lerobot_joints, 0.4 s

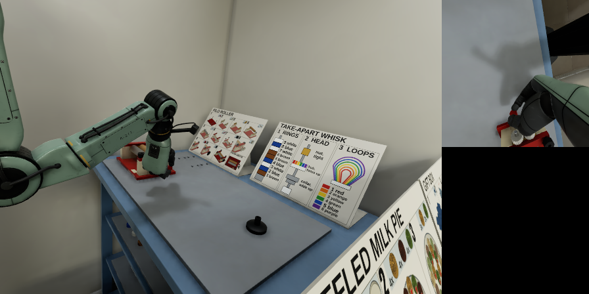R joints -1 -2 122 21 -106 158, 516 98 84, 66 55 -51, -52 -16 -84, 2, tips 18 42 148, 21 72 149, 9 54 75, -14 51 68. Torso joints 741. Base. Camera 123 -541 370, 68 69 -25, 73 -68 13
{"j1.pos": -1.3, "j2.pos": -1.7, "j3.pos": 122.4, "j4.pos": 20.7, "j5.pos": -106.3, "j6.pos": 158.0, "grip.pos": 2, "thumb_x.pos": 18.5, "thumb_y.pos": 42.1, "thumb_z.pos": 147.6, "index_x.pos": 21.2, "index_y.pos": 72.0, "index_z.pos": 149.4, "middle_x.pos": 8.6, "middle_y.pos": 54.2, "middle_z.pos": 75.4, "ring_x.pos": -13.6, "ring_y.pos": 51.4, "ring_z.pos": 67.5, "t1.pos": 741.0, "forward.pos": 0.0, "left.pos": 0.0, "turn_left.pos": 0.0}

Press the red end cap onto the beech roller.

{"j1.pos": -0.1, "j2.pos": -2.2, "j3.pos": 116.2, "j4.pos": 33.5, "j5.pos": -97.4, "j6.pos": 157.4, "grip.pos": 0, "thumb_x.pos": 24.6, "thumb_y.pos": 76.0, "thumb_z.pos": 132.0, "index_x.pos": 28.1, "index_y.pos": 38.6, "index_z.pos": 133.6, "middle_x.pos": 8.6, "middle_y.pos": 53.4, "middle_z.pos": 76.0, "ring_x.pos": -13.6, "ring_y.pos": 51.0, "ring_z.pos": 67.7, "t1.pos": 741.1, "forward.pos": 0.1, "left.pos": 0.0, "turn_left.pos": 0.0}
